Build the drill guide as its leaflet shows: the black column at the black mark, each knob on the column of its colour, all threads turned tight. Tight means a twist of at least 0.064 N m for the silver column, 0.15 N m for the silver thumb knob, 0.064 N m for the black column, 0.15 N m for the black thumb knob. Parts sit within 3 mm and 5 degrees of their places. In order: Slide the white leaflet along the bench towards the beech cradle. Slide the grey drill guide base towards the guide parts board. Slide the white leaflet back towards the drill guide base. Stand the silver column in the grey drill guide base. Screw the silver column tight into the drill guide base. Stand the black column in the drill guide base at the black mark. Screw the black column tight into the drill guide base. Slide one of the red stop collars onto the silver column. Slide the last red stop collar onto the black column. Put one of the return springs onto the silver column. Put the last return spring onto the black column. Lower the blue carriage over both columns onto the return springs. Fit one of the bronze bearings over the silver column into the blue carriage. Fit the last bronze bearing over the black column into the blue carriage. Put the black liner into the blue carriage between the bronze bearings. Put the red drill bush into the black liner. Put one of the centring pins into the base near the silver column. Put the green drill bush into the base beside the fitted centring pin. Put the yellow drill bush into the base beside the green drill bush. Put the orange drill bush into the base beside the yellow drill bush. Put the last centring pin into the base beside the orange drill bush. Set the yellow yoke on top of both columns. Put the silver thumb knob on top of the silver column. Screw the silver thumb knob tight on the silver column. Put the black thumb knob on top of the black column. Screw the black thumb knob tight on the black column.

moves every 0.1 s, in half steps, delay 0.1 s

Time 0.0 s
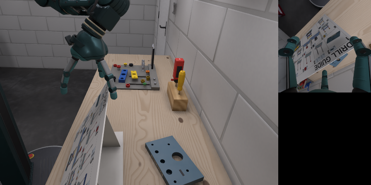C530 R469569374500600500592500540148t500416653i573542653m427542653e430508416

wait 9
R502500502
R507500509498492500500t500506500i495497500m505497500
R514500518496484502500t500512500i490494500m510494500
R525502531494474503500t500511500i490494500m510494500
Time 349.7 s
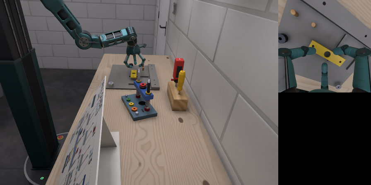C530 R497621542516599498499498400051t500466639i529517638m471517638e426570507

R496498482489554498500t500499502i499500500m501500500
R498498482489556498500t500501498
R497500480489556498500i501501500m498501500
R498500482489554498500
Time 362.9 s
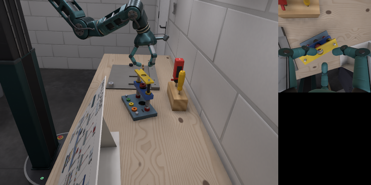C530 R513583449515594469454479414044t500470637i526515637m474515636e439549474

R519516555459440491500t500498502
R518514559459436491500t500500501i496498498m504498498
R517512562459434493500t500500499i500500501m501500500
R513510563459434493500i499499499m502499499
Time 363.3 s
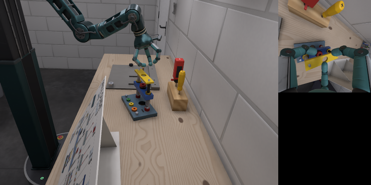C530 R518585461539580455494453412040t500469637i524514636m476514635e434555485

R507510566462434495500t500502499i502501501m498501501
R504510567462434497500
R500510568463434499500
R494512569461434501500
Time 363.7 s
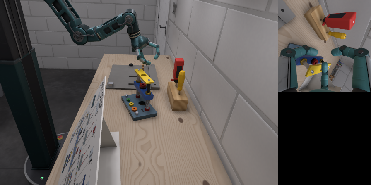C530 R520587476564566459531430436042t500471636i525514636m475515636e427561492

R488514571462432503500
R484518570462432505500
R477522567465434506500
R470526563463434509500
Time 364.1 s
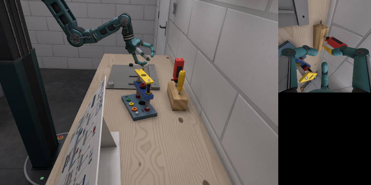C530 R516591492578559478556419481042t500471636i525515637m475515636e419565497

R464530558463432511500
R459534553464434515500
R453540546463434517500
R448544539464434521500
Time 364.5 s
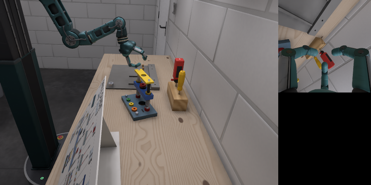C530 R508598504577564501560427533042t500471636i525515637m475515636e411568500

R444546532464436523500
R437548521465438527500
R433550512466438531500
R428550499465440533500
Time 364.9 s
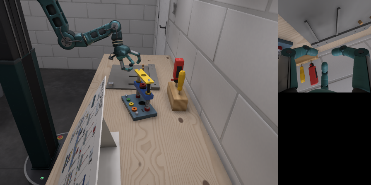C530 R495608509562578514548449571042t500471636i525515637m475515636e406569500

R423550489466442537500
R421548480467442541500
R419546472469446542500
R424538467471452542500
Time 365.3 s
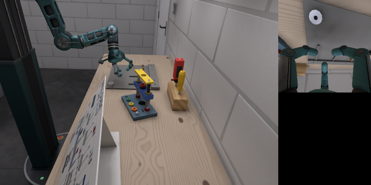C530 R476620505526596512517484597042t500471636i525515637m475515636e400571499

R432530463475458541500
R450520471481470531500
R466514479489482521500
R483508490494492510500
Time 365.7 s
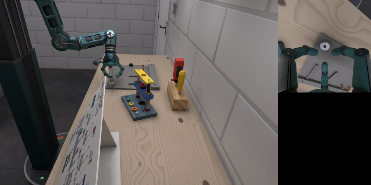C530 R464625499503600501496499600042t500471636i525515637m475515636e398571499

hold
hold
R500500500500500500500
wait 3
R500520500
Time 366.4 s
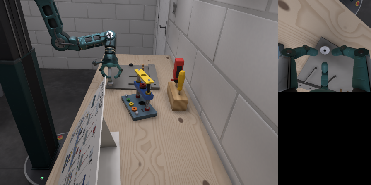C530 R463625497500600499494501600042t500471636i525515637m475515636e398571499

R498538500
R498542500
R498534500
R500520500
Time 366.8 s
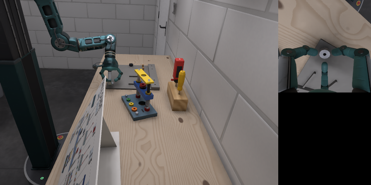C530 R462633498500600500494500600042t500471636i525515637m475515636e398571499

hold
hold
hold
Rt500505500i496497500m504498500
hold
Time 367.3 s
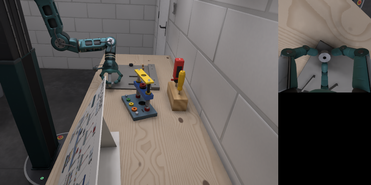C530 R462634498500600500494500600042t500471636i525515637m475515636e398571499

Ri496497500m504498500
Rt500503500i495497500m504498500
Rm504498500
Rt500503500i495497500m504498500
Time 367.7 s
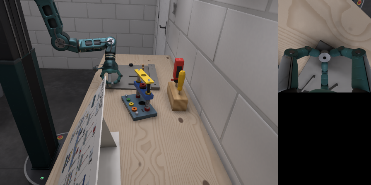C530 R462634498500600500494500600032t500476636i521512637m479512636e397571499

Rt500503500i500500499m501500500
Rt500500499i497498498m503498498
Rt500502497i493496495m506496495
Rt500505496i490494494m509495494
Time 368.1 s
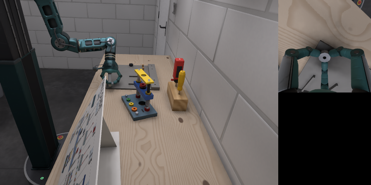C530 R462634498500600500494500600027t500477636i518511636m481511636e397571499

R504492499500498502500t500505497i492495495
R508476498500496500500m507496496
R525456492500488500500
R548440485500476500500
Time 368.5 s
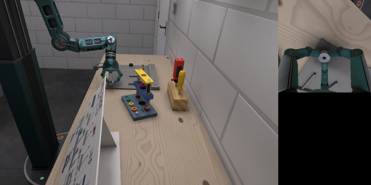C530 R465629497500600500490500599026t500478635i518510636m481511635e399571499

R571426479500466500500
R582416474500460500500
R588412471500456500500
R591412468500454498500
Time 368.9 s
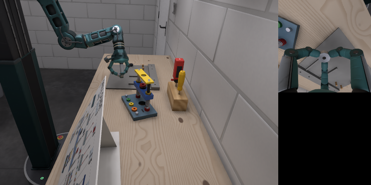C530 R482612492500600500462500593026t500478635i518510636m481511635e411568499

R592416464500452498500
R592420455500450500500
R592426447500450500500
R593434441500448498500
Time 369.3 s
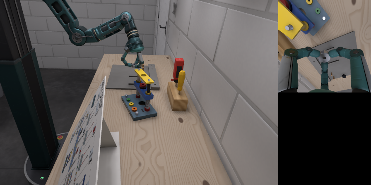C530 R502595482500600500431499573026t500478635i518510636m481511635e428560495

R590444438500448498500
R584454437500450498500
R567464445500460498500
R546476460500472498500
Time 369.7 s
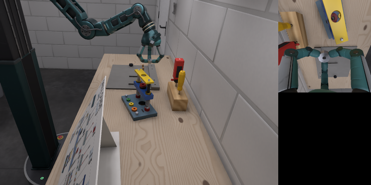C530 R518585470500600500411500547026t500478635i518510636m481511635e440551488

R524488478500484500500
R509496494
R500500500500498498500
hold
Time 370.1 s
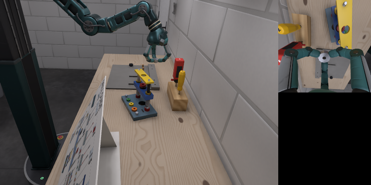C530 R523583466500600500407500537026t500478635i518510636m481511635e445545484

hold
B496500500
B483500500
R498498500 B468500500
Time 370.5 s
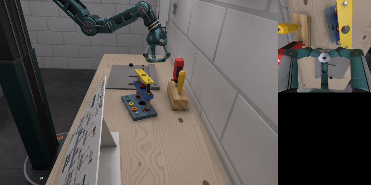C530 R522583466500600500407500537026t500478635i518510636m481511635e444546484

Ri492494495m506495497 B459500500
B459500499
B468500499
Ri492494495m506495497 B484500500
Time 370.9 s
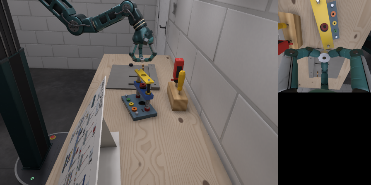C530 R502581465501600500407501537026t500478635i518510636m481511636e426546483

Ri493494495m506495497
Ri493494495m506495497
Ri493494495m506495496
Ri493494495m506495496
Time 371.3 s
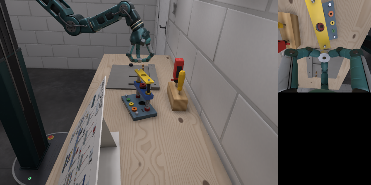C530 R505584465500600500407500537026t500478635i518510636m481511636e425546483

Ri493494495m506495496
Ri493494495m506495497
Ri493494495m506495497
Ri493494495m506495496
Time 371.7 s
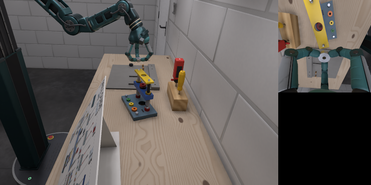C530 R502582465501600500407501537026t500478635i518510636m481511636e425546483

Ri493494495m506495496
Ri493494495m506495496
Ri493494495m506495496
Ri493494495m506495496
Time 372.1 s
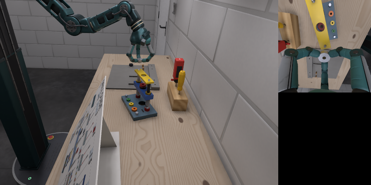C530 R503583465500600500407500537026t500478635i518510636m482511636e425546483

Ri493494495m506495496
Ri493494494m506495496
Ri493494494m506494496
Ri493494494m506494496
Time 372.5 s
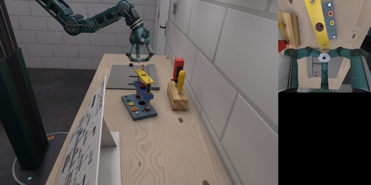C530 R503583465500600500407500537026t500478635i518510636m482511636e425546483

Ri493494495m506494496
Ri493494495m506494496
Ri493493495m506494496
Ri493493495m506494496
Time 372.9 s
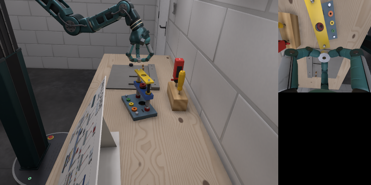C530 R503583465500600500407500537026t500478635i518510636m482511636e425546483

Ri493493495m506494496
Ri493493495m506494496
R500502498i493493495m506494496
R499506496i493493495m506494496
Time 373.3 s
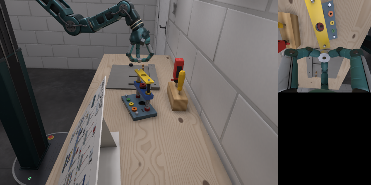C530 R503583465500600500407500537026t500478635i518510636m482511636e425546483

R501510496i493493495m506494496
R501510496i493493495m506494496
R501510496i493493495m506494496
R501510496i493493495m506494496
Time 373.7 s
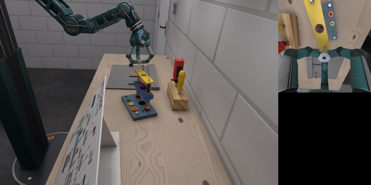C530 R503585464500600500407500537026t500478635i518510636m482511636e425546483

R501508496i493493495m506494496
R501508496i493493495m506494496
R500510498i493493495m506494496
R500510498i493493495m506494496
